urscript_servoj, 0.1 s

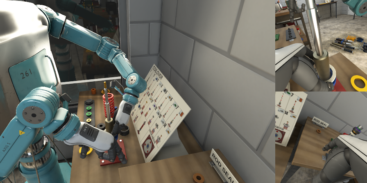R joints 17 17 -5 134 17 -102 23, 439 -220 920, 0 14 -99, 100 -4 0, 72, tips 15 -12 123, 16 105 124, 6 44 74. L joints 67 20 -85 75 111 -56 -30, 401 -19 823, -51 -12 -85, -23 97 0, 34, tips 15 -13 124, 15 -79 125, 7 -45 63. Torso joints 303. Base. Camera 573 -535 1329, -10 85 -51, 99 12 0
servoj([0.2882, 0.2895, -0.0859, 2.3303, 0.2987, -1.7742, 0.4021]) # right
rq_move(64) # right
set_thumb([0.015, -0.012, 0.123]) # right
set_index([0.016, 0.105, 0.124]) # right
set_middle([0.006, 0.044, 0.074]) # right
servoj([1.1693, 0.3543, -1.4919, 1.3042, 1.9381, -0.9758, -0.5225]) # left
rq_move(165) # left
set_thumb([0.015, -0.013, 0.124]) # left
set_index([0.015, -0.079, 0.125]) # left
set_middle([0.007, -0.045, 0.063]) # left
set_torso([0.303])
set_base([0.000, 0.000, 0.0000])

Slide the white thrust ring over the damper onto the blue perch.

rq_move(65) # right
set_index([0.016, 0.106, 0.124]) # right
servoj([1.1666, 0.3502, -1.4910, 1.2941, 1.9381, -0.9767, -0.5295]) # left
rq_move(206) # left
set_thumb([0.016, -0.027, 0.123]) # left
set_index([0.016, -0.065, 0.123]) # left
set_middle([0.007, -0.045, 0.062]) # left
